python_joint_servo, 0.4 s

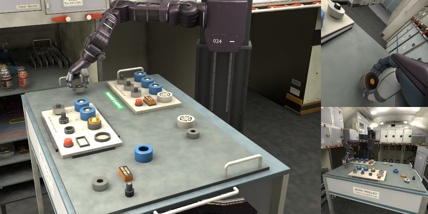R joints 60 95 -77 95 53 -59 77, 381 -581 847, 0 0 -100, 48 -87 0, 38, tips 13 12 104, 20 64 105, 6 63 105, -8 34 54, -18 33 49. Torso joints 586. Base. Camera 1839 -19 1438, -90 -14 -41, -15 99 0
arm.servo_j([1.053, 1.660, -1.346, 1.660, 0.929, -1.038, 1.342])
arm.gripper.move(0.038)
arm.move_thumb(0.013, 0.012, 0.104)
arm.move_index(0.020, 0.064, 0.105)
arm.move_middle(0.006, 0.063, 0.105)
arm.move_ring(-0.008, 0.034, 0.054)
arm.move_little(-0.018, 0.033, 0.049)
torso.move(0.586)
base.move(0.000, 0.000, 0.000)

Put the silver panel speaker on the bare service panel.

arm.servo_j([1.095, 1.680, -1.263, 1.524, 1.035, -1.086, 1.163])
arm.gripper.move(0.023)
arm.move_thumb(0.013, 0.025, 0.103)
arm.move_index(0.019, 0.058, 0.105)
arm.move_middle(0.005, 0.057, 0.104)
arm.move_ring(-0.008, 0.034, 0.051)
arm.move_little(-0.017, 0.033, 0.046)
